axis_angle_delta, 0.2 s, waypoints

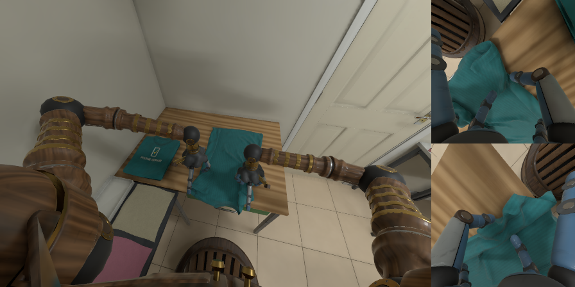R 512 -108 847, 0 -12 -99, 1 99 -12, 56, tips 0 -38 179, 146 0 157, 0 38 179, -146 0 157. L 520 201 895, -1 0 -100, 1 100 0, 50, tips 0 35 179, 146 0 158, 0 -35 179, -144 0 160. Base. Head 11 49. Camera 114 16 1626, 64 12 -76, 18 -98 0

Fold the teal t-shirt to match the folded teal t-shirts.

right position: 0.4 -2.0 1.7; rotation: 1.00 0.01 0.00 5.6; gripper: 5.7; thumb: 0.0 0.0 0.0; index: 0.0 0.0 0.0; middle: 0.0 0.0 0.0; ring: 0.0 0.0 0.0
left position: 0.0 -0.1 0.0; rotation: 0.99 -0.08 -0.07 0.1; gripper: 5.0; index: 0.0 0.0 0.0; middle: -0.1 -0.1 -0.1; ring: -0.3 0.0 -0.3
base: 0.0 0.0 0.0
